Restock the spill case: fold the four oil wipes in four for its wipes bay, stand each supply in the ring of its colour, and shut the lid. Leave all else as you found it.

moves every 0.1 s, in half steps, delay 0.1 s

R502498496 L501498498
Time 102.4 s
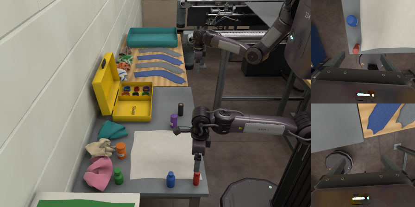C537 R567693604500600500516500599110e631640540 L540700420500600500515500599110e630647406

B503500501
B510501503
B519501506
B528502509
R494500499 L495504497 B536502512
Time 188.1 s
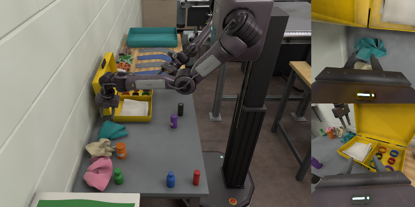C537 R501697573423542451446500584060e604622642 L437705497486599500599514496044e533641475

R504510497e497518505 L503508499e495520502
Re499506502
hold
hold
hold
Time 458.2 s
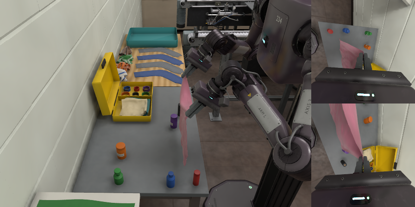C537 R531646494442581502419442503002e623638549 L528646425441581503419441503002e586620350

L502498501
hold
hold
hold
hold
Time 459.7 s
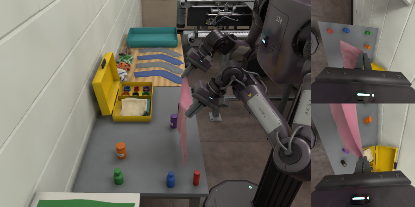C537 R531646494442581502419441503002e623637549 L528646425441581503419441503002e586621350

R506502501 L507502499498500499500
R511506501499500497500 L510504498499500497500
R516508499500500496500 L515506497501500494500
R519508498501500494500 L518510496499500493500
R518510500500500491500 L516510495499500493500e515510501
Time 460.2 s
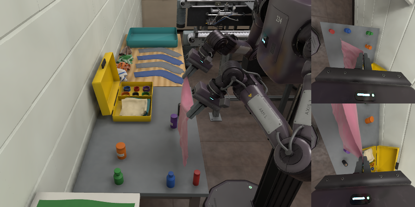C537 R533647494443582502418443504002e625637549 L530647424443582503418443503002e587621350

R518510500499500493500 L516510495499500493500e519514503
R516510499501500494500 L518510496499500493500e513510502
R513508500501500494500 L515508497498500495500
R512506499 L510506498500500496500
R509504500499500497500 L507504499
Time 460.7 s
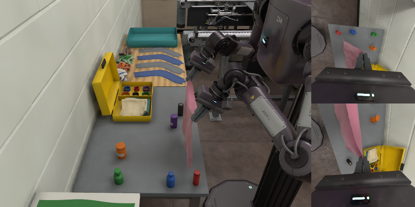C537 R537650494449586502414449503002e627639547 L534650423448586502414448504002e590622349

hold
L504498500498500499500
L503498499
hold
hold
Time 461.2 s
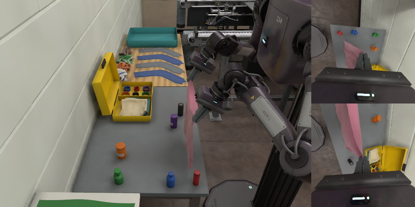C537 R537651493450586502414450504002e628639546 L534650423450587502414450504002e590622349

hold
hold
hold
hold
hold
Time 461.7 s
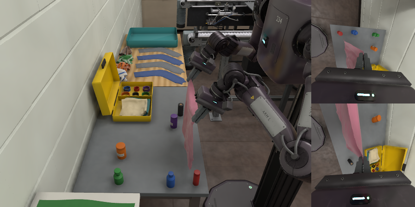C537 R537651493450586502414450504002e628639546 L534651423450587502414450504002e591623349

hold
hold
hold
hold
R512508499501500498500 L511508501501500498500
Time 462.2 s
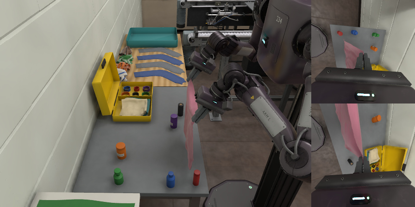C537 R537651494450586502414450504002e628639546 L534651423450587502414450504002e591623349

R521518499500500496500 L520518501502500496500
R522524500501500494500 L524524501500500496500
R522526500499500493500 L522526500499500493500e522514505
R516526499499500493500 L516526499499500493500e526522511
R508522497499500493500 L509522500501500494500e523524516
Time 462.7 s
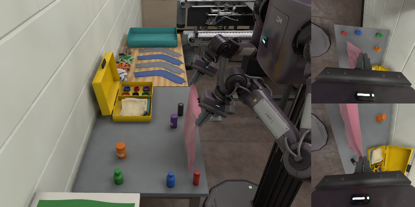C537 R541656493454589502412453504002e632637548 L538656423453588502412453504002e594624350

R496516500501500494500 L495514502500500496500e518524523
R483510503 L482510500500500496500e513526527
R470508501499500497500 L472510502e511532535
R463506501499500497500 L465508502499500497500e507532539
R465506502 L463506501e508530542
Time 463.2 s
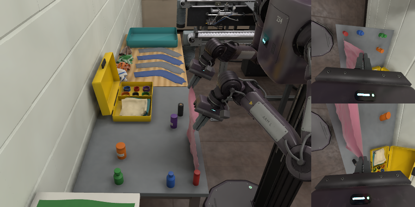C537 R538660493458591502409458504002e631641541 L535660423458591502410458503002e600632356

R468508501501500498500 L468508501499500497500e511530544
R472512502500500496500 L472512502500500496500
R475516501500500496500 L477514502500500496500
R478518500500500496500 L479518501500500496500
R479522501500500496500 L479522501500500496500
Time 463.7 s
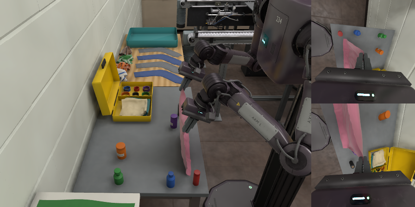C537 R529664494461592502408461504002e626645531 L526664423461592502408461504002e601639367

R479522501498500495500 L479524501500500496500
R480524503498500495500 L481524502498500495500
R481524502501500494500 L481524502498500495500
R479522501501500494500 L479522501500500496500
R479522501500500496500 L479522501501500494500
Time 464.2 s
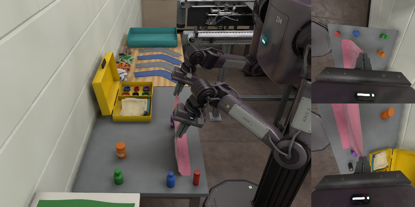C537 R523670494466594501406466504002e621647524 L520670423466594501406466504002e602643377

R481522502500500496500 L479520501499500493500
R479520501501500494500 L479520501498500495500
R479520501499500493500 L479520501500500496500
R479520501499500493500 L479520502501500494500
R480522499501500494500 L479520501499500493500
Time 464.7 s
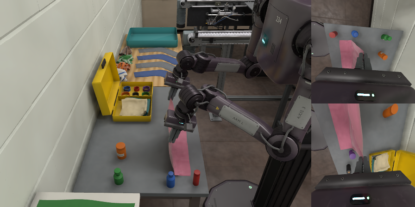C537 R516677494472596501404472504002e615647519 L513677424472596502404472504002e600645388

R479522501500500496500 L479520501498500495500
R479520501498500495500 L479520501500500496500
R481520502499500493500 L479520501500498496500
R481520502501500494500 L481522502499500493500
R481522502500500496500 L481522502499500493500
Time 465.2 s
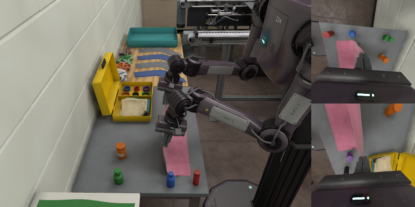C537 R510683495479598501402479504002e608647514 L507683424478598501403478503002e596645397

R479522501500500496500 L479520501500500496500
R479522501499500493500 L482522500500500496500
R479520501499500493500 L480520499500500496500
R482522500500500496500 L479520501498500495500
R482522500500500496500 L479522501499500493500
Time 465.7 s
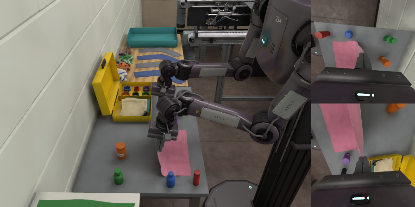C537 R504690495485599500401485504002e601646511 L501690424484599501401484504002e591644406

R484518501500502496500 L484520501
R487516500500500496500 L487516500500500496500
R491512500500500496500 L493512501
R493506501 L496506500
R498502499 L500502500500500500500
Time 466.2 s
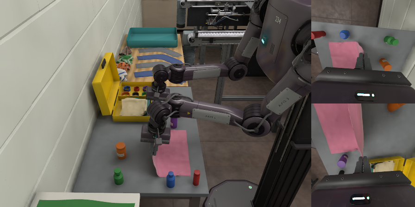C537 R499695495489599501401489504002e595644509 L496695425489599500401489504002e586641411

R503500499
hold
hold
hold
R506502501501500503500 L507502499501500503500
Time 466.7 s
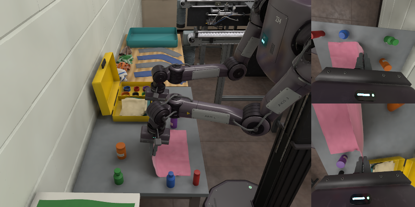C537 R498696495489599501401489504002e594644509 L495696425489599500401489504002e586641411

R514506503499500506500 L514506498502500505500
R522510505500500509500 L523508498500500509500
R527510505501500512500 L528510498499500511500e544514502
R528512503501500512500 L530514499499500511500e548514502
R526514502501500512500 L529514497501500512500e547512504
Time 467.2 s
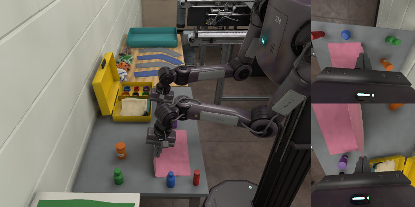C537 R503698496482598501402482504002e601646511 L500699424482598501402482504002e594643412

R525516499500500509500 L526514498502500510500e546510503
R527516500501500507500 L525516499500500509500e541508503
R526514498500500509500 L528516498500500509500e542506501
R528514498500500509500 L530514499500500509500e543504499
R528514498501500507500 L529514497500500509500e542502501
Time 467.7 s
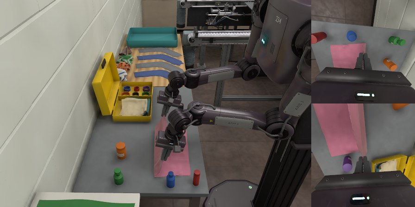C537 R510703496473596501404473504002e612647515 L507703424473596501404473504002e607646412

R528516498501500507500 L528516498501500507500e540502500
R525514499501500507500 L525514499501500507500e535502498
R521512499501500507500 L521510499501500507500e530500498
R514508498499500506500 L516508499
R510506498500500504500 L512506499501500503500
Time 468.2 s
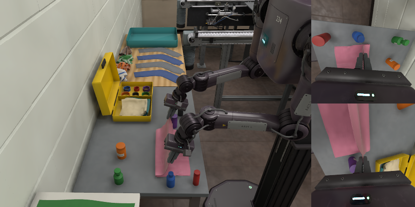C537 R516707496467594502406467504002e621647518 L514707424467594502406467504002e618647411

R507502499 L507504499
hold
hold
hold
hold
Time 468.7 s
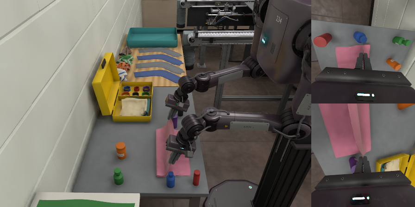C537 R517708496466594502406466504002e622647519 L515708424466594502406466504002e621646412

R507502499501500503500 L507502499498500504500
R512508499500500504500 L512506499499500506500e515500492
R518512500499500506500 L518510500501500507500e524500488
R522516500501500507500 L522514500501500507500e528498494
R522516500500500509500 L524516501500500509500
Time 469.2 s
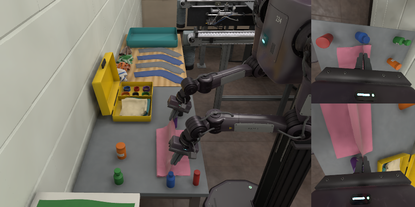C537 R519710496463593501407463504002e625647520 L517710424463593502407463504002e624646410

R522518500500500509500 L522516500500500509500
R521518499500500509500 L522518500500500509500
R521518499500500509500e521496504 L521518499500500509500
R521518499501500507500e521496504 L521518499500500509500e524496488
R520516497501500507500e517496506 L521516499500500509500e523498473
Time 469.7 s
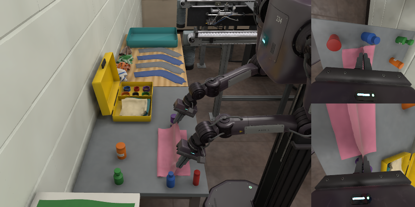C537 R525715496455590501411455504002e632646524 L523715424455589501411455504002e633645411

R521518498501500507500e517496506 L521518498501500507500e522496480
R521520499500500509500 L521518499503500508500
R520520501500500509500 L521520499501500507500
R519518498501500507500 L521518499501500507500
R517516497501500507500 L519518498501500507500
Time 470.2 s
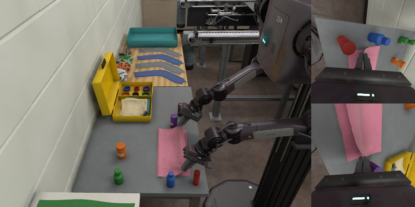C537 R530720495449586502414449504002e637644525 L528720424449586502414449503002e639644407

R514514498 L514516498499500506500
R512512499500500504500 L510512498500500504500
R507508499 L507506499
R504502500501500503500 L505502498499500502500
hold
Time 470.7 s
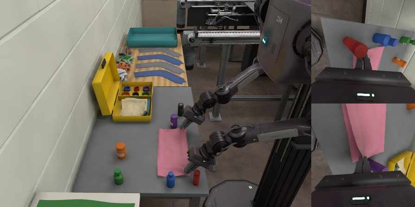C537 R533724495446584502416446504002e639644526 L531724424446584502416446503002e642642407

hold
hold
R503496499500500500510 L503496499500500500510
R505492498500500500524 L506492501500500500524
R516484499 L517484502
R528474498 L528474503
